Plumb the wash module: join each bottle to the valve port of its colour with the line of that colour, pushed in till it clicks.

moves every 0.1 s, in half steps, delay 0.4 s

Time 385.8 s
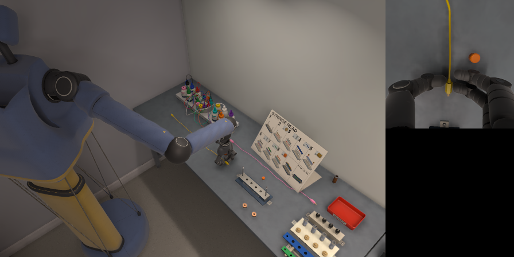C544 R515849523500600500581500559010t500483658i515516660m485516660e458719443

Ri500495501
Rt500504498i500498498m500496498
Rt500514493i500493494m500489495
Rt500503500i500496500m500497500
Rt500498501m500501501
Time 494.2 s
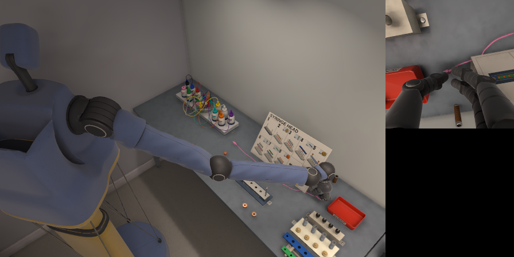C544 R638838450512599510459496591005t500486677i515513678m485513678e501752440

hold
R498494500
R496496501
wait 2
R496498501
R498502500
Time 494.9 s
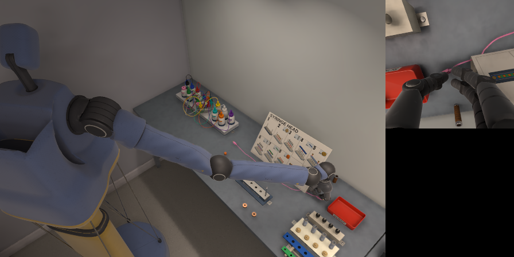C544 R638838450512599510459496591005t500486677i515513678m485513678e502751440

R498502500
R497504503
R497504503
R498504500
R496504501
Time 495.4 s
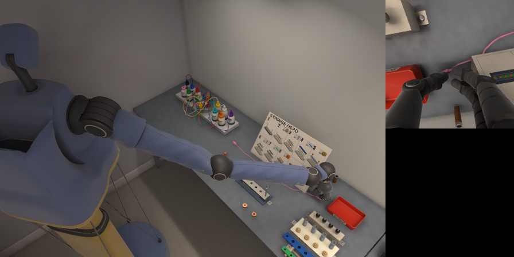C544 R638839450512599510459496591005t500486677i515513678m485513678e502750440

R497504503
hold
R495504503t500498501
hold
R494504501
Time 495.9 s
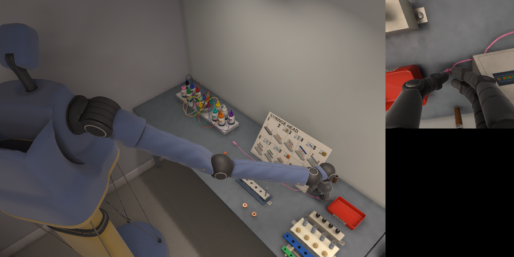C544 R639841451512599510459496591004t500487676i515513678m485513678e503749440

hold
R494506501t500497502
Rt500493502i500504500m500503500
R493508504502498502500t500492502
R491508506t500491502m500503500
R491506506t500491502
R491506506500496500500t500489502i500503500m500503500
hold
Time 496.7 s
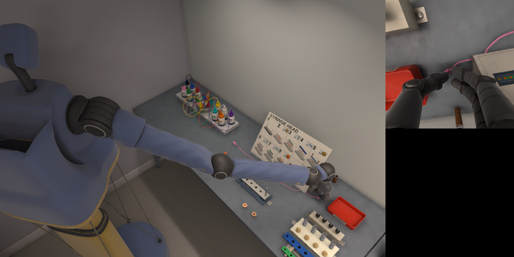C544 R639841451512599510459496591007t500486676i515516678m485515678e504748440

R491506504502496502500t500489503i500503500m500505500
R491506504t500490503m500505500
R491506504m500505500
R491506504m500505500
hold
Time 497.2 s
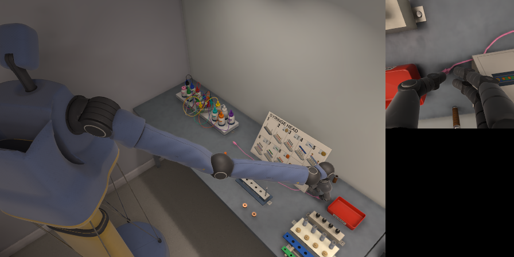C544 R638841452512599510457496590016t500479675i515519678m485517678e503749441

hold
Rt500494503m500504501
Rm500504501
hold
Rt500495503
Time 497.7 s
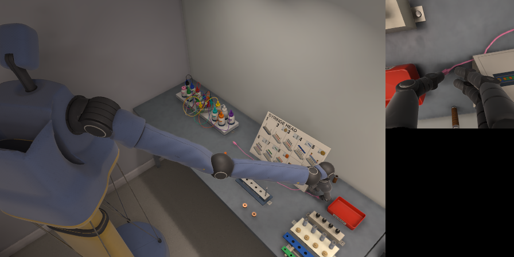C544 R638841452511599510457496590021t500477676i515520678m485520677e503749441

hold
Rt500493502i500503500m500506500
R493508504502496500500t500492502
R491508504
R491506504t500496501m500504501
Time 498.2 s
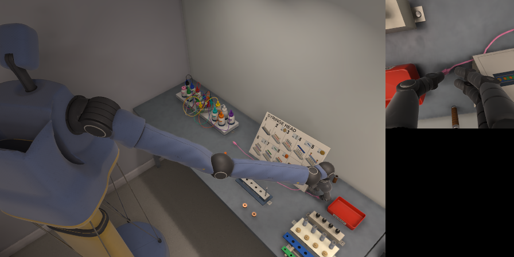C544 R638840452512599510457496590021t500477677i515520678m485521678e503749441

R494494501500498500500t500504498
R492492502t500505498m500498500
Rt500504498m500496499
Rt500502499
Rm500498500
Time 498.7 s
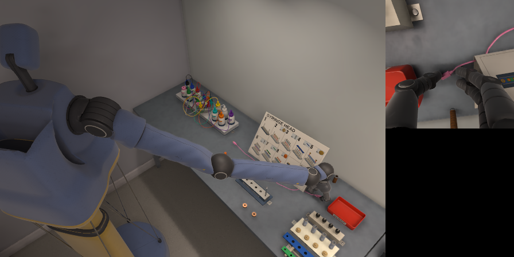C544 R638843453511599511455495589032t500470679i515523678m485527678e503749441

hold
hold
hold
R494486493
R495474487500498500500
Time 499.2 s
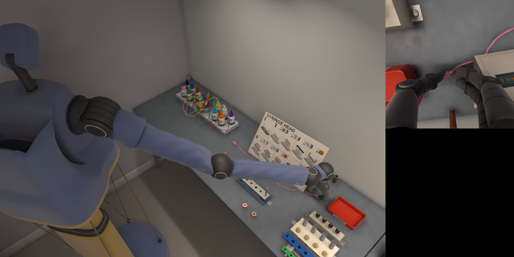C544 R637842453511599511455495589026t500475677i515523678m485523678e503749441

R489456480500496500500
R482440475498494500500
R474430475496494501500
R471424478497492503500
R465424481497490505500
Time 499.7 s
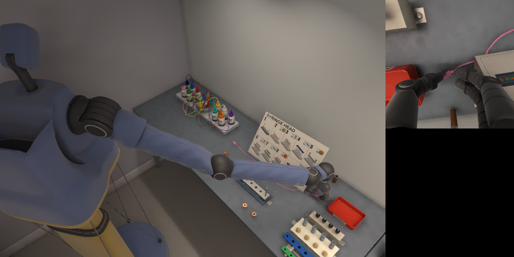C544 R637839451511599510454496589025t500475677i515523678m485523678e501751440

R462424484495488505500
R457426489493488506500
R454426494493488506500
R449428499495488505500
R446432506495486505500
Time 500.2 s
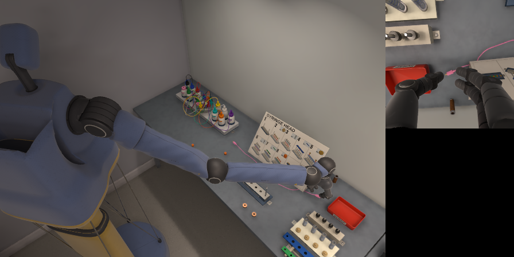C544 R630820445509599508448498585025t500475677i515523678m485523678e495759443

R443440512493486508500
R447446518493486508500
R457460518495490507500e493504526
R470474513495494505500e495506507
R483486508497496505500e501500496
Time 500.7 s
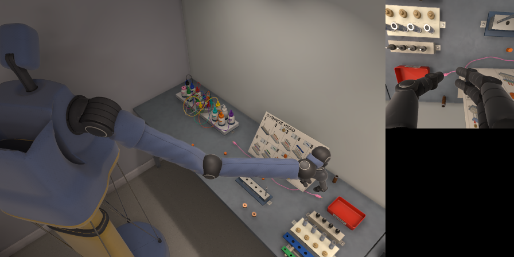C544 R616803444506600504438501579025t500475677i515523678m485523678e490764456

hold
R498494498
hold
hold
Rt500491504i500510503m500510503
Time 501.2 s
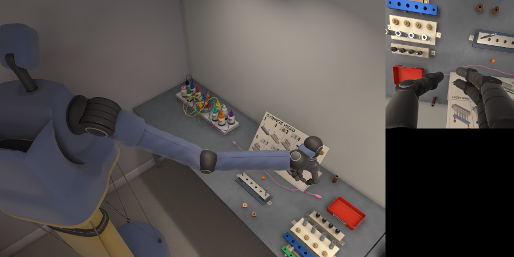C544 R608795447501600500433501574025t500475677i515523678m485523678e488766462

Rt500469507i500531506m500531506
Rt500451504i500550503m500553503
Rt500446496i500550498m500553497
Rt500465494i500538494m500537494
Rt500480494
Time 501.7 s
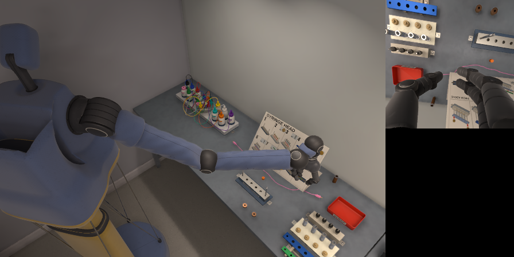C544 R608795447501600500433500574050t500463681i515535682m485535682e488766462

Rm500506497
hold
R496498501t500504499i500496499m500497499
R487500507502496498500t500513500i500488500m500488500
R477502517502492498500t500512500m500488500e482516504
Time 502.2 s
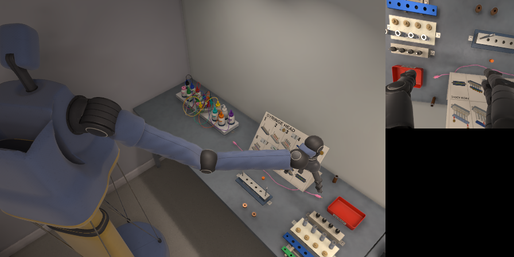C544 R608795447501600500433500574152t500408677i515590679m485590679e488766462

R466504530501488496500t500511500i500489500m500489500e469526509
R457506538503486495500t500507500i500490500m500489500e460532515
R452508543503484495500t500506500i500490500m500489500e457534519
R450510545502484498500t500506500i500490500m500489500e457532519
R450510545502484498500t500507500i500490500m500489500e457530519
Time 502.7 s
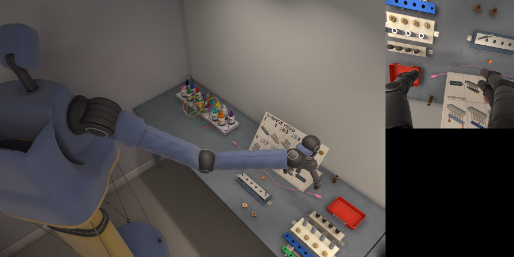C544 R603797452503600501428501569129t500423677i515575679m485575678e483770465

R452508545503484497500t500507500i500490500m500489500e457526519
R451508547503482497500t500508500i500490500m500489500e458524521
R451506547502482498500t500508500i500489500m500489500e460522521
R451508549500484498500t500509500i500489500m500488496e460522521
R453508549500484498500t500509499i500489494m500488490e460518521
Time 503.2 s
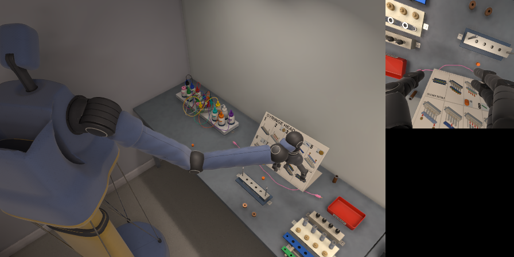C544 R592800464506600504419502559105t500432677i515561679m485559678e469780472

R453508547502482498500t500509500i500488489m500487484e461516521
R451508549502482498500t500509500i500487483m500489486
R453508549500484498500t500512492i500489487m500490492
R455506549500484498500t500512488i500490493m500490497
R453508549500482498500t500512484i500490498m500488499
